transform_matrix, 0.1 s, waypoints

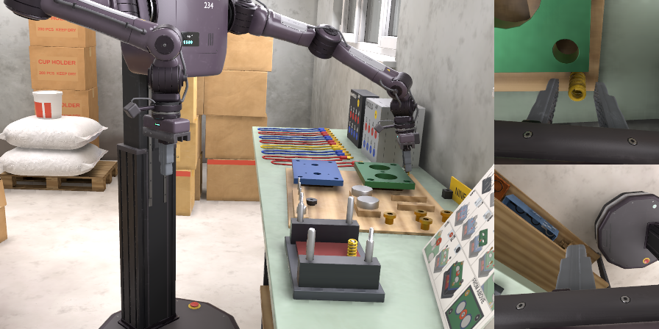R 369 -299 167, 0 0 -100, -100 0 0, 0. L 505 635 42, 15 9 -98, -55 83 0, 40. Base. Camera 1287 -1028 491, -65 71 -26, 73 68 3
right matrix: 0.005 -1.000 0.003 0.369 -1.000 -0.005 0.001 -0.299 -0.001 -0.003 -1.000 0.167; gripper: 0.000
left matrix: -0.820 -0.553 0.148 0.505 -0.545 0.833 0.093 0.635 -0.175 -0.004 -0.985 0.042; gripper: 0.040
base: 0.000 0.000 0.000

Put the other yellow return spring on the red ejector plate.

right matrix: 0.005 -1.000 0.003 0.370 -1.000 -0.005 0.002 -0.299 -0.002 -0.003 -1.000 0.167
left matrix: -0.826 -0.544 0.150 0.505 -0.537 0.839 0.085 0.635 -0.172 -0.011 -0.985 0.042; gripper: 0.010
